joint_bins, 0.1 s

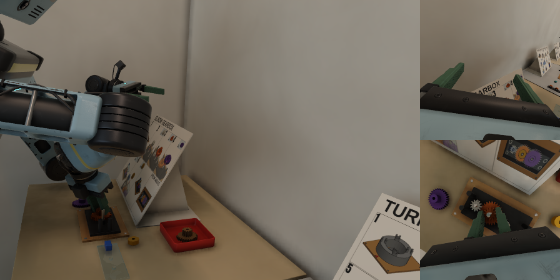R joints 112 13 -113 124 -135 64 -103, 354 47 44, 29 34 -90, 75 -66 0, 26. L joints 47 18 18 134 59 -75 158, 515 264 348, 84 -53 -6, -54 -82 -18, 110. Torso joints 414. Base. Camera 367 -894 428, 29 94 -19, 96 -28 7

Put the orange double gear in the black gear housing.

128 128 128 128 129 128 128 46 128 128 128 128 128 128 128 255 128 128 128 128
